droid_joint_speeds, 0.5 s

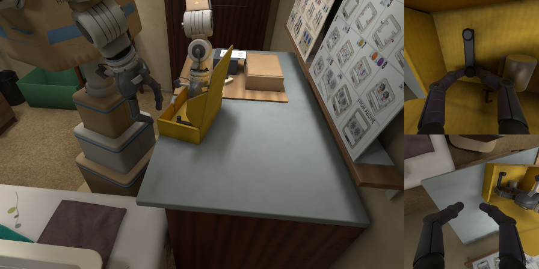R joints 108 41 -104 109 -65 10 66, 414 -206 182, 12 27 -95, -8 96 26, 29, tips 0 -23 146, 0 23 147. L joints 86 -7 -115 62 -49 7 79, 437 -19 22, 8 -27 -96, -8 96 -28, 14, tips 0 13 145, 0 -18 146. Torso joints 518. Base. Camera 727 -579 535, -32 67 -67, 90 44 1

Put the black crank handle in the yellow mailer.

[0.00, 0.00, 0.00, 0.00, 0.00, 0.00, 0.00, 0.76, 0.000, 0.000, 0.000, 0.000, 0.000, 0.000, 0.00, 0.00, 0.00, 0.00, 0.00, 0.00, 0.00, 0.84, 0.000, 0.054, 0.025, 0.000, -0.083, 0.045, 0.000, 0.000, 0.000, 0.000]
